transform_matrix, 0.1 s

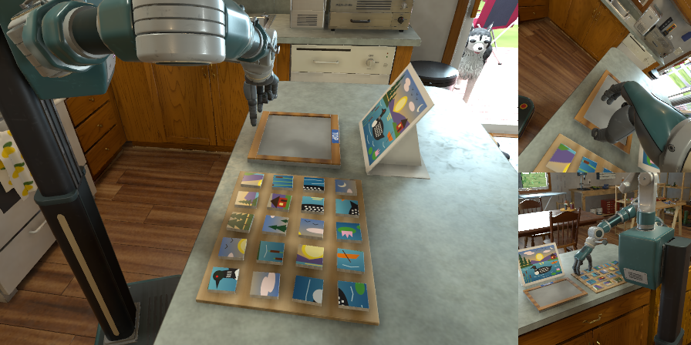R 427 -47 1080, -1 -1 -100, 28 96 -1, 61, tips 15 9 124, 24 85 125, 6 85 125, -10 40 66, -21 39 60. Base. Camera 286 -835 1472, 15 80 -58, 98 -20 -2
matrix: -0.961 0.277 -0.011 0.427 0.277 0.961 -0.008 -0.047 0.009 -0.011 -1.000 1.080; gripper: 0.061; thumb: 0.015 0.009 0.124; index: 0.024 0.085 0.125; middle: 0.006 0.085 0.125; ring: -0.010 0.040 0.066; little: -0.021 0.039 0.060
base: 0.000 0.000 0.000

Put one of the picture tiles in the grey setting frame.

matrix: -0.999 0.047 -0.012 0.441 0.047 0.999 -0.006 -0.091 0.012 -0.007 -1.000 1.064; index: 0.024 0.084 0.125
